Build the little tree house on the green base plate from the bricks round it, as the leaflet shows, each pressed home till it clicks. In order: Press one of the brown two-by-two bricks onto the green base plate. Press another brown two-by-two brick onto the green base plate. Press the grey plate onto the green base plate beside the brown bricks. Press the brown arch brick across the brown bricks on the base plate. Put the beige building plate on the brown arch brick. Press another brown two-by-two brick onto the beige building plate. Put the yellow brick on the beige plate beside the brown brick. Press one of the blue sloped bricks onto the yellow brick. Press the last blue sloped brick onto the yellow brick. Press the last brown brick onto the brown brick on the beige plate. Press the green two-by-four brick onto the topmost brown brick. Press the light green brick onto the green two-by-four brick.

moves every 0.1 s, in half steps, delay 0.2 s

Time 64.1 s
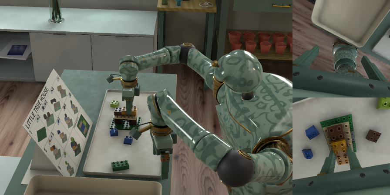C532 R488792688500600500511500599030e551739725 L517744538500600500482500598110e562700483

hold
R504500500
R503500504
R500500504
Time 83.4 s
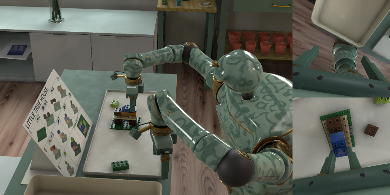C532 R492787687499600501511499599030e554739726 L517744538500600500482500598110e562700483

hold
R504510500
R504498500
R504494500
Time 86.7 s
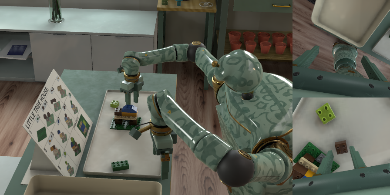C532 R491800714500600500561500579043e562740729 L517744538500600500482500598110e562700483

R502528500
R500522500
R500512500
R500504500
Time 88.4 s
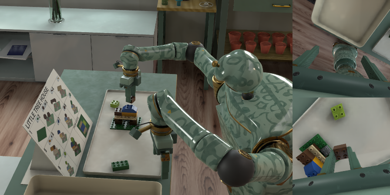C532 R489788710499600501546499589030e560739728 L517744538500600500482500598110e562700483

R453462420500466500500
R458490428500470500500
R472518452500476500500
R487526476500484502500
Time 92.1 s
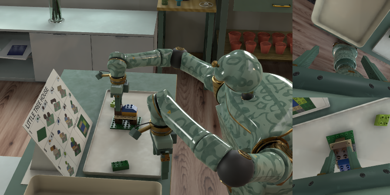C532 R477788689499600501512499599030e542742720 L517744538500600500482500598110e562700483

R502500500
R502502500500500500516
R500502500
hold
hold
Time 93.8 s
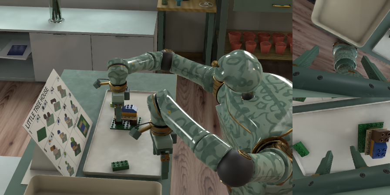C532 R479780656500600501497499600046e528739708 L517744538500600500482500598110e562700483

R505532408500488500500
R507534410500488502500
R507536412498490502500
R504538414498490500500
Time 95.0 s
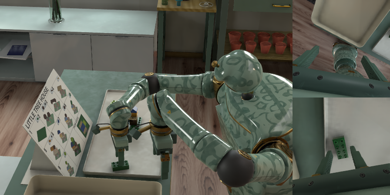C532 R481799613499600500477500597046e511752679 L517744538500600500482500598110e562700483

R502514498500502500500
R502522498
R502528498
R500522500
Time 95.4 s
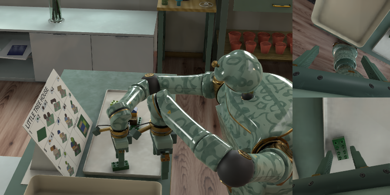C532 R481801613500600500478500598046e511753679 L517744538500600500482500598110e562700483

R500512502
hold
R502500500
R502500500500500500460
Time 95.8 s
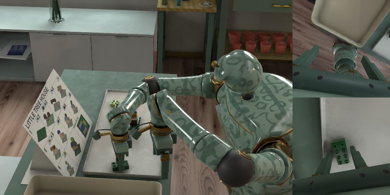C532 R481806613500600500478500598046e512755678 L517744538500600500482500598110e562700483

R500500500500500500460
R500500500500500500460
R502498500500500500490
R502494502500498500490
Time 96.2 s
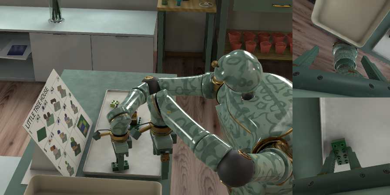C532 R481806613500600500478500598030e512755678 L517744538500600500482500598110e562700483

R501476510500492500490
R499454522500484500500
R499448542500474500500
R498452562500468500500e516470548
R499458572500466500500
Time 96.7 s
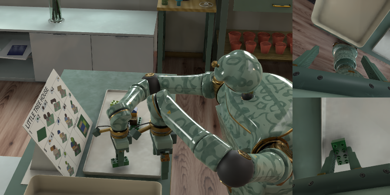C532 R481801615499600500472500596030e512752681 L517744538500600500482500598110e562700483

R499464576502464498500
R497466576502464498500
R497468576500466500500
R497470576500466500500
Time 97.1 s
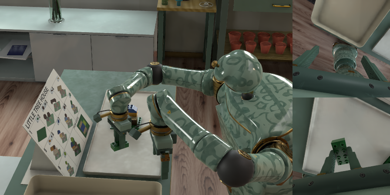C532 R480792630499600500448500585030e517745693 L517744538500600500482500598110e562700483

R499474578500466500500
R499474578500464500500
R496476580502464500500
R496478580502466500500
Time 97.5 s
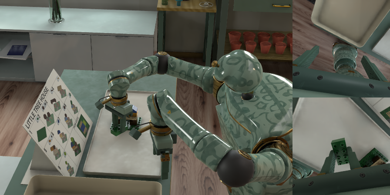C532 R479785647499600500427500569030e524739704 L517744538500600500482500598110e562700483

R497480578500466500500
R496482580500464500500
R496484582502464500500
R496488582502464500500
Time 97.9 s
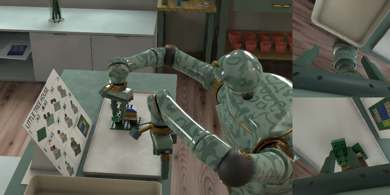C532 R478780665499600500412499547030e533735713 L517744538500600500482500598110e562700483

R497496578500466500500
R498510562500470500500
R499518544502478500500
R499512522502488500500
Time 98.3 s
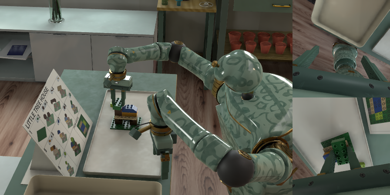C532 R477779685499600500402499519030e541734719 L517744538500600500482500598110e562700483

hold
R502500500
hold
hold
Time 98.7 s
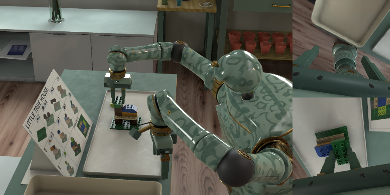C532 R477781689499600501401499511030e542735720 L517744538500600500482500598110e562700483

hold
R500502498
R500506498
R502506500
R502504500
R502502500
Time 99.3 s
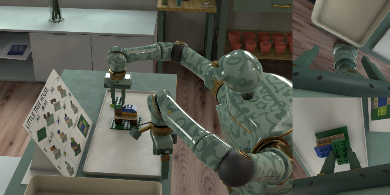C532 R477782689499600501401499511030e542735720 L517744538500600500482500598110e562700483

R504500502
R502500502
R498500502
R496500500
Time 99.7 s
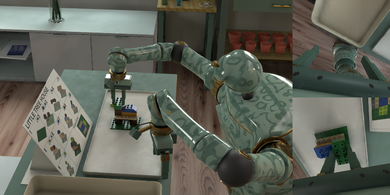C532 R477782689499600501401499511030e543735720 L517744538500600500482500598110e562700483

R498502496
R502502496
R504502498
hold
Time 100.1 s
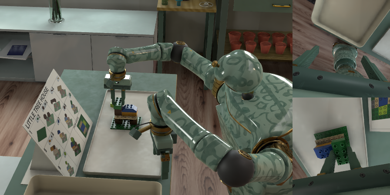C532 R477782689500600501401500511030e542735720 L517744538500600500482500598110e562700483

R502506500
R502516500
R502526500
R502526500
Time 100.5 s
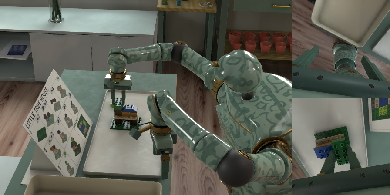C532 R477783689499600501401499511030e543735720 L517744538500600500482500598110e562700483

hold
R502512500
R502498500
R502496500
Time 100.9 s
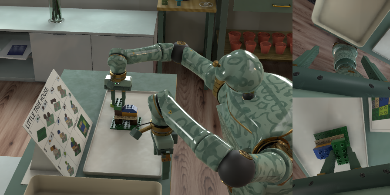C532 R477783689499600501401499511030e542736720 L517744538499600500482500598110e562700483

hold
R502494500
hold
R500498500
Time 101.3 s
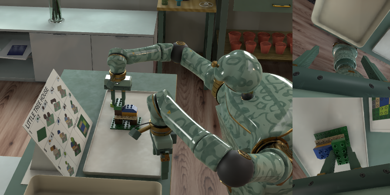C532 R477783689499600501401499511030e543736720 L517744538500600500482500598110e562701483

hold
hold
R502500500
R502502500500500500516
hold
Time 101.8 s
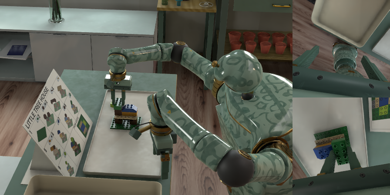C532 R477783689499600501401499511030e543736720 L517744538500600500482500598110e562700483

hold
R500500500
R500486502500502500500
R501456506500504500500
R500440520500508500500
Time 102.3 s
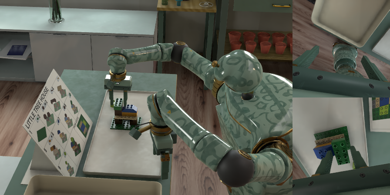C532 R477783689499600501401499511046e543736720 L517744538500600500482500598110e562700483

R492454547500510500500
R487484571500512500500
R486518585500514500500
R486542585500514500500
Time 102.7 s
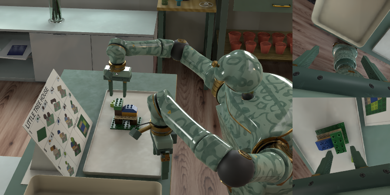C532 R476773696499600500402499518046e543733720 L517744538500600500482500598110e562700483

R488558581500514500500
R489568575500514500500
R488574567502514500500
R490572553502512502500
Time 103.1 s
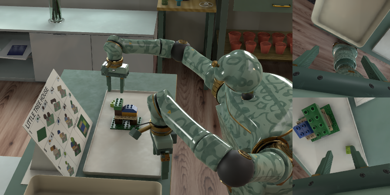C532 R473781713500600500404500527046e544735721 L517744538500600500482500598110e562700483

R494562534502510502500
R498542516
R500518504500504500500
hold
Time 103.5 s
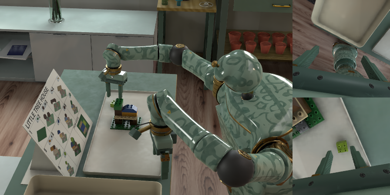C532 R471797724500600500407500536046e543740720 L517744538500600500482500598110e562700483

hold
hold
hold
R502506500
R504514502
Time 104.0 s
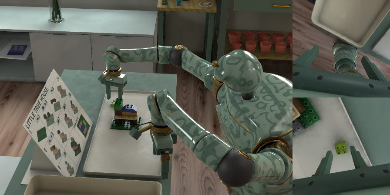C532 R471799725500600500407500537046e543740720 L517744538500600500482500598110e562700483

R502524500
R500528500
R500522500
R502512500
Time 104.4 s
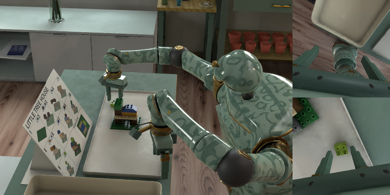C532 R471802725500600500407500537046e543741720 L517744538500600500482500598110e562700483

hold
hold
hold
R500500500500500500460
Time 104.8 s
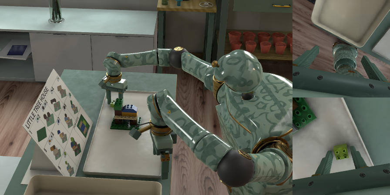C532 R471806725500600500407500537046e543742720 L517744538500600500482500598110e562700483

R500500500500500500460
R500498498500500500460
hold
R502498500500500502460
hold
R502482500500498500500
R500450498500494500500
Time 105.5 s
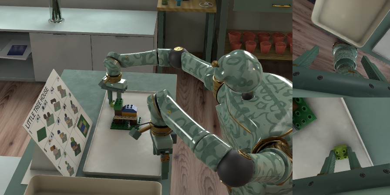C532 R471806725500600500407500537030e543742720 L517744538500600500482500598110e562700483

R501424490500490500500
R507410479500488500500
R509410463500486500500
R510416447500486498500
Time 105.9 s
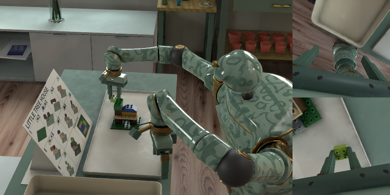C532 R471796724499600500406499533030e544740721 L517744538500600500482500598110e562700483

R512428431500486498500
R514444419500486498500
R517464411500486498500
R518482405500486500500
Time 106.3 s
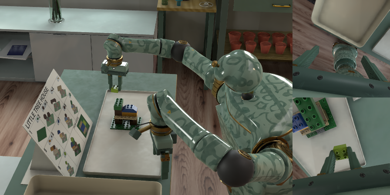C532 R473777711499600501402499522030e544734721 L517744538500600500482500598110e562700483

R515500413500488500500
R512516437498490498500e493498495
R509520463
R504510484498498500500
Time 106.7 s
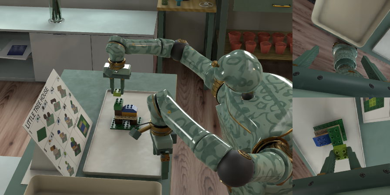C532 R476773694499600501401499513030e543733720 L517744538500600500482500598110e562700483

hold
hold
R500504500
R500508500
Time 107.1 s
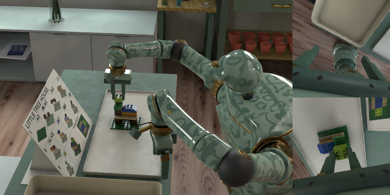C532 R477776689500600500401500511030e542733719 L517744538500600500482500598110e562700483

R500506500
R500504500
R502502502
R504500502
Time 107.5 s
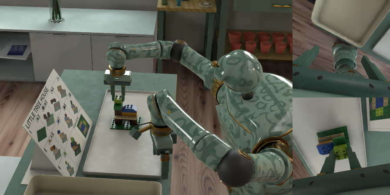C532 R477778689500600500401500511030e542734719 L517744538500600500482500598110e562700483

R502500502
R498500502
R498500500
R498500496
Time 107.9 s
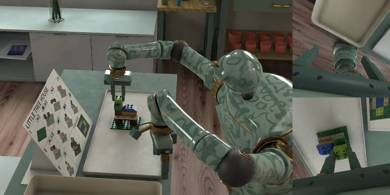C532 R477778689500600500401500511030e542734719 L517744538500600500482500598110e562700483

R502500496
R504502498
hold
R502506500
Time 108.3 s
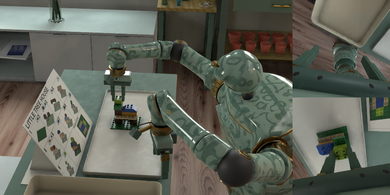C532 R477778689500600501401500511030e542734719 L517744538500600500482500598110e562700483

R500516500
R500526500
R500526500
hold
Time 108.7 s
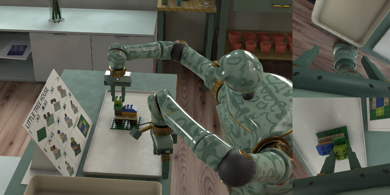C532 R477779689499600501401499511030e542734719 L517744538499600500482500598110e562700483

R500512500
R500498500
R500496500
hold
